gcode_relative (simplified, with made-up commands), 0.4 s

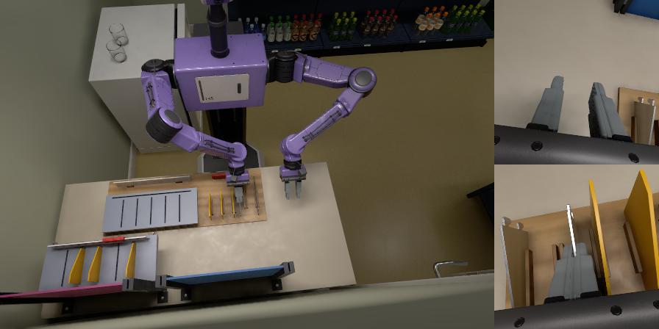R 481 27 55, 70 0 -72, 0 -100 0, 3. L 512 243 137, 70 0 -72, 1 -100 0, 32. Base. Camera 859 11 1205, -42 5 -90, 10 100 1

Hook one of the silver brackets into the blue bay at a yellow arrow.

T1 G91 G1 X0.7 Y-2.1 Z55.2 A0.0 B0.0 C0.0 S0.0
